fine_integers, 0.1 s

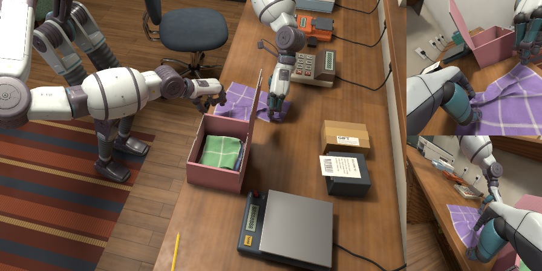R 629 -132 808, 13 20 -97, 69 69 24, 31, tips 21 22 154, 21 94 155, 9 54 93. L 814 -22 781, -10 -6 -99, -36 93 -2, 22, tips 21 -29 153, 22 -88 155, 9 -54 93. Base. Camera 1005 -1024 1743, -28 60 -75, 91 42 0
62923,-13164,80835,11731,28454,3706,3127,2101,2227,15360,2138,9372,15502,869,5415,9302,81447,-2239,78100,5586,-29752,608,2201,2132,-2857,15340,2229,-8765,15499,876,-5431,9268,0,0,0

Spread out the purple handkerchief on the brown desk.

62921,-13156,80828,11732,28453,3700,3155,2108,2198,15361,2158,9350,15500,868,5453,9226,80482,-2338,77902,5575,-29648,511,3034,2116,-2292,15338,2159,-9313,15489,873,-5401,9207,-2,-3,1
